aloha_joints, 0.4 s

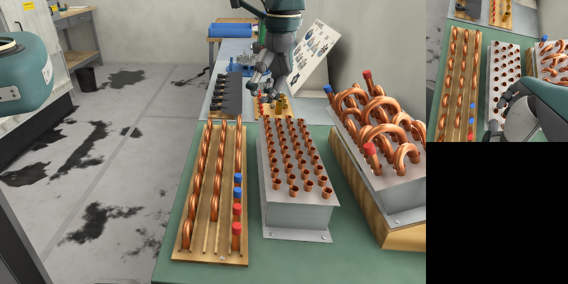R joints 20 38 97 44 -37, 507 -171 243, -58 -17 -80, 77 23 -60, 13, tips 17 27 107, 18 67 108, 6 44 74. Torso joints 847. Base. Camera 194 -584 468, 39 75 -53, 89 -46 -1
[0.349, 0.669, 1.698, 0.773, -0.642, 0.14, 0.017, 0.027, 0.107, 0.018, 0.067, 0.108, 0.006, 0.044, 0.074, 0.847, 0.000, 0.000, 0.000]

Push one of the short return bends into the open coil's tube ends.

[0.334, 0.663, 1.711, 0.766, -0.687, 0.15, 0.018, 0.027, 0.107, 0.017, 0.067, 0.108, 0.006, 0.044, 0.075, 0.847, 0.000, 0.000, 0.000]
